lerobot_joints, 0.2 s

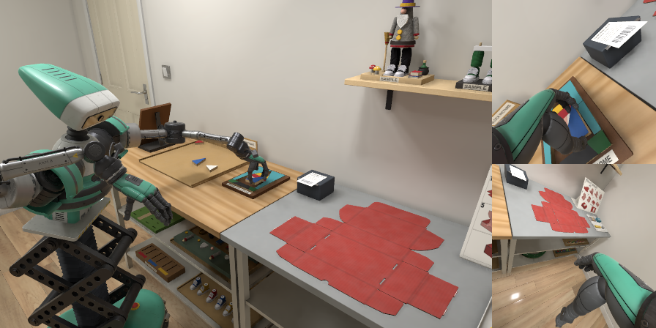R joints 47 117 -11 138 99 -61 44, 404 -290 226, 0 0 -100, 100 0 0, 96, tips 15 -12 123, 21 106 124, 4 106 125, -13 107 122, -28 104 102. L joints 90 44 -77 78 44 -84 77, 672 318 53, -1 2 -100, -72 -69 -1, 55, tips 15 -10 124, 26 -79 125, 5 -81 125, -10 -43 56, -22 -42 51. Torso joints 173. Base. Camera 752 -1092 725, -8 92 -39, 100 8 -3
{"right_j1.pos": 47.1, "right_j2.pos": 116.7, "right_j3.pos": -11.2, "right_j4.pos": 138.2, "right_j5.pos": 99.2, "right_j6.pos": -61.5, "right_j7.pos": 43.7, "right_grip.pos": 100, "right_thumb_x.pos": 14.9, "right_thumb_y.pos": -12.0, "right_thumb_z.pos": 123.1, "right_index_x.pos": 21.1, "right_index_y.pos": 105.6, "right_index_z.pos": 124.2, "right_middle_x.pos": 3.9, "right_middle_y.pos": 106.3, "right_middle_z.pos": 125.3, "right_ring_x.pos": -12.6, "right_ring_y.pos": 106.7, "right_ring_z.pos": 121.6, "right_little_x.pos": -28.2, "right_little_y.pos": 104.4, "right_little_z.pos": 102.2, "left_j1.pos": 89.9, "left_j2.pos": 44.4, "left_j3.pos": -77.2, "left_j4.pos": 78.2, "left_j5.pos": 43.9, "left_j6.pos": -84.3, "left_j7.pos": 77.2, "left_grip.pos": 58, "left_thumb_x.pos": 15.2, "left_thumb_y.pos": -9.7, "left_thumb_z.pos": 124.1, "left_index_x.pos": 25.7, "left_index_y.pos": -78.9, "left_index_z.pos": 125.3, "left_middle_x.pos": 4.8, "left_middle_y.pos": -81.2, "left_middle_z.pos": 125.2, "left_ring_x.pos": -10.1, "left_ring_y.pos": -43.1, "left_ring_z.pos": 55.8, "left_little_x.pos": -21.8, "left_little_y.pos": -41.6, "left_little_z.pos": 51.3, "t1.pos": 173.4, "forward.pos": 0.0, "left.pos": 0.0, "turn_left.pos": 0.0}

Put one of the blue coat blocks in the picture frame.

{"right_j1.pos": 47.1, "right_j2.pos": 116.7, "right_j3.pos": -11.2, "right_j4.pos": 138.2, "right_j5.pos": 99.2, "right_j6.pos": -61.5, "right_j7.pos": 43.7, "right_grip.pos": 100, "right_thumb_x.pos": 14.9, "right_thumb_y.pos": -12.0, "right_thumb_z.pos": 123.1, "right_index_x.pos": 21.1, "right_index_y.pos": 105.6, "right_index_z.pos": 124.3, "right_middle_x.pos": 3.9, "right_middle_y.pos": 106.3, "right_middle_z.pos": 125.3, "right_ring_x.pos": -12.6, "right_ring_y.pos": 106.7, "right_ring_z.pos": 121.6, "right_little_x.pos": -28.2, "right_little_y.pos": 104.3, "right_little_z.pos": 102.2, "left_j1.pos": 89.7, "left_j2.pos": 44.8, "left_j3.pos": -77.5, "left_j4.pos": 79.1, "left_j5.pos": 43.6, "left_j6.pos": -84.5, "left_j7.pos": 78.9, "left_grip.pos": 42, "left_thumb_x.pos": 15.3, "left_thumb_y.pos": -19.9, "left_thumb_z.pos": 123.4, "left_index_x.pos": 23.6, "left_index_y.pos": -74.9, "left_index_z.pos": 125.0, "left_middle_x.pos": 6.3, "left_middle_y.pos": -73.6, "left_middle_z.pos": 123.9, "left_ring_x.pos": -10.2, "left_ring_y.pos": -43.4, "left_ring_z.pos": 55.6, "left_little_x.pos": -21.2, "left_little_y.pos": -40.8, "left_little_z.pos": 52.1, "t1.pos": 173.4, "forward.pos": 0.0, "left.pos": 0.1, "turn_left.pos": 0.0}
